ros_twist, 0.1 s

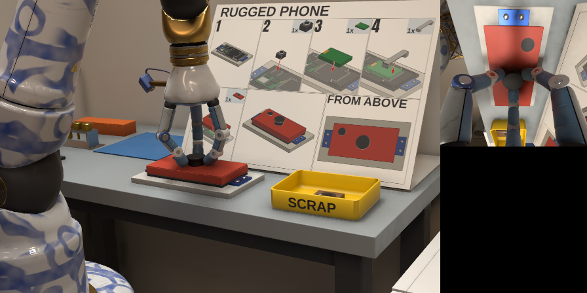R 403 -90 43, 0 -1 -100, 72 -69 1, 29, tips 0 -24 146, 20 11 146, -19 11 146. Camera -543 -471 329, 91 33 -26, 32 -94 -6

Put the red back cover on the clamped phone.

twist: {linear: {x: -0.009, y: 0.001, z: 0.101}, angular: {x: 0.00, y: 0.00, z: 0.00}}
gripper: {position: 0.038}
thumb: {thumb_x: 0.000, thumb_y: -0.045, thumb_z: 0.001}
index: {index_x: 0.054, index_y: 0.033, index_z: 0.001}
middle: {middle_x: -0.049, middle_y: 0.026, middle_z: 0.001}
